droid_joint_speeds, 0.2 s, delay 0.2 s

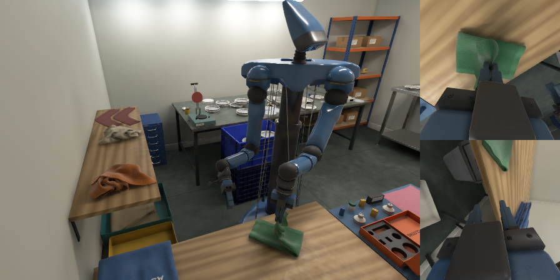R joints 26 -3 104 44 -66 -146, 549 -288 851, 75 34 -57, 52 24 82, 43. L joints -26 43 65 -3 -95 13, 656 -53 918, 22 -6 -98, -22 -98 1, 8. Torso joints 655. Base. Camera 1466 -145 1676, -87 -23 -44, -25 97 -2

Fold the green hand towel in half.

[0.00, 0.00, 0.00, 0.00, 0.00, 0.00, 0.55, -0.06, 0.01, -0.23, -0.01, 0.21, 0.07, 0.95, 0.000, 0.000, 0.000, 0.00]
